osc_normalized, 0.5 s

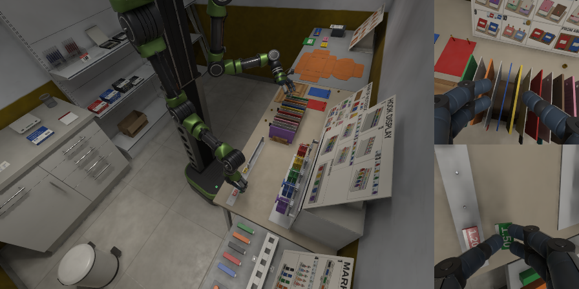R 532 -256 79, 40 8 -91, 89 18 41, 5, tips 0 -12 146, 12 10 147, -12 10 147. L 430 399 215, 60 22 -77, 34 -94 0, 36, tips 0 27 145, 12 -26 147, -12 -26 147. Base. Camera 825 -608 996, -49 41 -77, 74 66 -12

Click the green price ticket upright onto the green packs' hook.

[0.089, 0.320, 0.142, 0.118, -0.517, 0.009, 1.00, 0.000, 0.000, 0.000, 0.000, 0.000, 0.000, 0.000, 0.000, 0.000, 0.000, 0.000, 0.000, 0.000, 0.000, 0.000, 0.43, 0.000, 0.000, 0.000, 0.000, 0.000, 0.000, 0.000, 0.000, 0.000, 0.000, 0.000, 0.000]
